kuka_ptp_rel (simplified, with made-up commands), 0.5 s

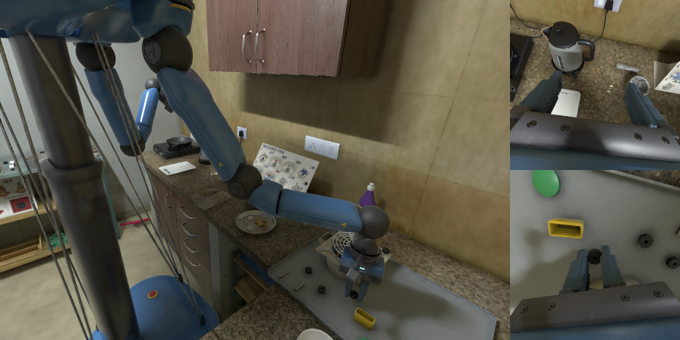R joints 71 27 62 0 -89 -83, 247 -707 789, 0 -1 -100, -21 98 -1, 21. L joints 28 10 134 27 -104 158, 513 338 1087, 70 -12 -71, -16 -99 0, 94. Torso joints 696. Base. Camera -283 -775 1326, 73 57 -39, 63 -78 3

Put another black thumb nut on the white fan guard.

R: PTP_REL {A1 -3.85, A2 -0.24, A3 14.01, A4 -0.14, A5 -13.94, A6 -12.04}
R: GRIP(17.7)
L: PTP_REL {A1 -0.09, A2 0.05, A3 -0.09, A4 -0.08, A5 0.03, A6 0.02}
